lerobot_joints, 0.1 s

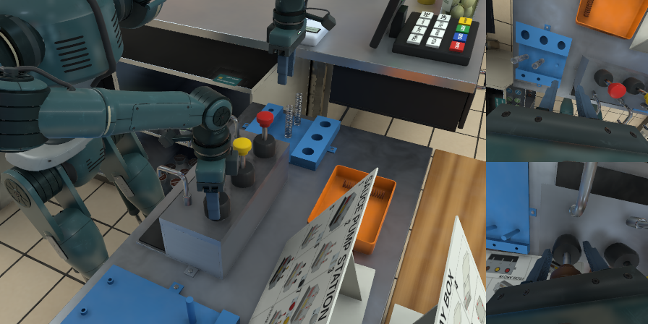R joints 104 26 -117 100 -81 68 45, 453 -99 957, 1 -1 -100, -40 92 -1, 60. L joints 108 53 -104 104 101 -88 -128, 451 243 1061, 0 -1 -100, 3 -100 1, 34. Torso joints 439. Base. Camera 790 -630 1567, -36 69 -63, 89 45 -1
{"right_j1.pos": 103.8, "right_j2.pos": 26.2, "right_j3.pos": -116.7, "right_j4.pos": 99.5, "right_j5.pos": -81.3, "right_j6.pos": 68.4, "right_j7.pos": 45.4, "right_grip.pos": 54, "left_j1.pos": 108.3, "left_j2.pos": 52.6, "left_j3.pos": -103.6, "left_j4.pos": 104.4, "left_j5.pos": 101.5, "left_j6.pos": -88.2, "left_j7.pos": -127.7, "left_grip.pos": 31, "t1.pos": 439.1, "forward.pos": 0.0, "left.pos": 0.0, "turn_left.pos": 0.0}

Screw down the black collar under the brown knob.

{"right_j1.pos": 103.1, "right_j2.pos": 26.5, "right_j3.pos": -115.8, "right_j4.pos": 99.4, "right_j5.pos": -81.7, "right_j6.pos": 69.1, "right_j7.pos": 17.9, "right_grip.pos": 54, "left_j1.pos": 108.3, "left_j2.pos": 52.6, "left_j3.pos": -103.6, "left_j4.pos": 104.4, "left_j5.pos": 101.5, "left_j6.pos": -88.2, "left_j7.pos": -127.7, "left_grip.pos": 31, "t1.pos": 439.1, "forward.pos": -0.1, "left.pos": 0.0, "turn_left.pos": 0.0}
